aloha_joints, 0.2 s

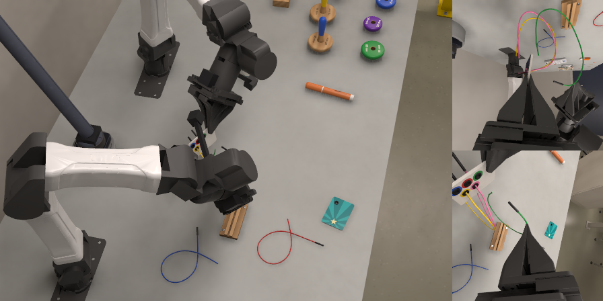R joints 21 -5 110 42 62 86, 352 -64 185, 27 60 -75, 75 35 56, 0. L joints 36 7 92 67 42 -82, 285 13 176, -31 -70 -65, 85 -51 15, 2. Camera 544 -771 1278, -16 55 -82, 97 23 -4
[0.636, 0.116, 1.601, 1.168, 0.731, -1.424, 0.03, 0.359, -0.080, 1.926, 0.735, 1.082, 1.493, 0.00]

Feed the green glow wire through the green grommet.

[0.636, 0.116, 1.601, 1.168, 0.731, -1.424, 0.00, 0.366, -0.089, 1.944, 0.723, 1.085, 1.500, 0.00]
